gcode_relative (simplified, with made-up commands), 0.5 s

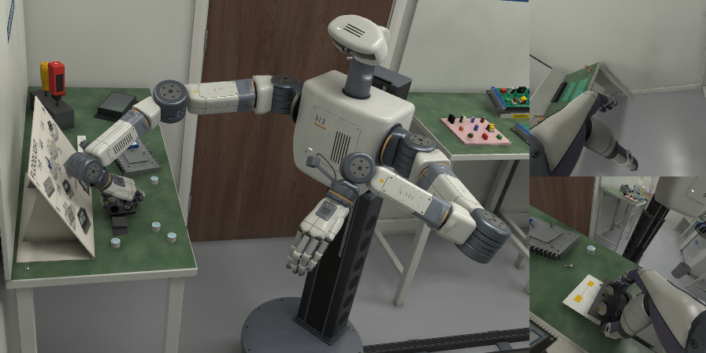R 519 -421 27, -17 -24 -95, -88 48 4, 71, tips 15 4 124, 24 90 125, 6 90 125, -10 41 58, -21 40 52. L 524 218 245, 0 0 -100, -100 0 0, 96, tips 15 12 123, 21 -106 124, 4 -106 125, -13 -107 122, -28 -104 102. Base. Camera 1523 749 1130, -70 -48 -53, -63 76 14

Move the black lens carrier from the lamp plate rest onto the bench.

T1 G91 G1 X-16.4 Y7.1 Z26.5 A2.4 B-1.8 C0.0 S56.0
T1 M100 (ring) -0.3 1.2 -0.9
T1 M100 (little) -0.4 1.0 -0.7
